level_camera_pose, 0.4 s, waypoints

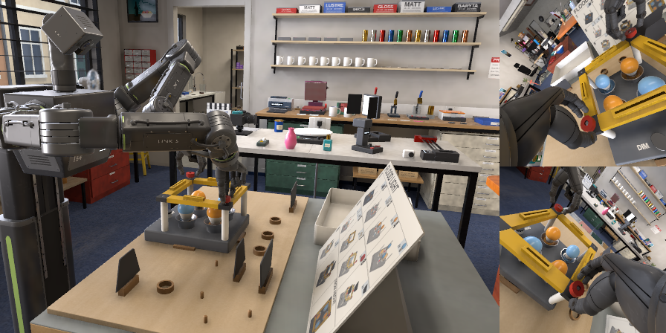R -51 312 882, 0 100 -1, 25 1 97, 33, tips 12 16 105, 20 62 105, 5 62 105, -9 34 55, -18 32 50. L -171 311 1091, -2 100 -1, -100 -2 -1, 33, tips 13 -17 104, 20 -62 106, 5 -62 105, -8 -34 55, -18 -33 49. Base. Camera 476, 1 26 97, 100 -3 0
R487578471500600499525501597033t500500500i500500500m500500500r500500500l500500500 L457578523498600499400498499033t500500500i500500500m500500500r500500500l500500500 B500500500

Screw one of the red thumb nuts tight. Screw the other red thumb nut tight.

R487578471500600500515500599034r500500499 L457578523500600500411500455034i500499500 B500500499
